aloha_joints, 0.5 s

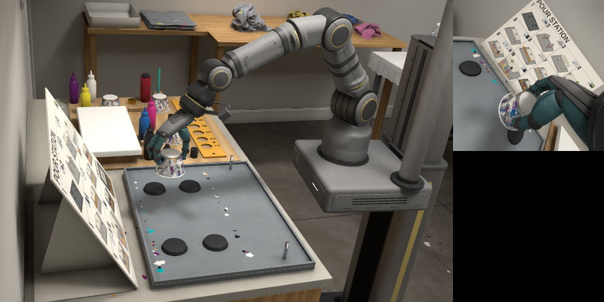R joints -26 28 -11 87 10 29 -6, 582 178 146, -1 0 -100, 96 30 -1, 50, tips 13 7 104, 18 70 105, 3 70 105. Torso joints 555. Base. Camera 734 1288 741, -22 -86 -45, -98 20 10
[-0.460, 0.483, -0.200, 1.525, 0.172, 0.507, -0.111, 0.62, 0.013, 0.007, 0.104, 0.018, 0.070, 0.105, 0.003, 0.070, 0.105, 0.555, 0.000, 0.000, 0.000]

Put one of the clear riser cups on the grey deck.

[-0.591, 0.745, -0.104, 1.189, 0.139, 0.566, -0.096, 0.44, 0.014, 0.018, 0.104, 0.018, 0.063, 0.104, 0.003, 0.066, 0.105, 0.555, 0.000, 0.000, 0.000]
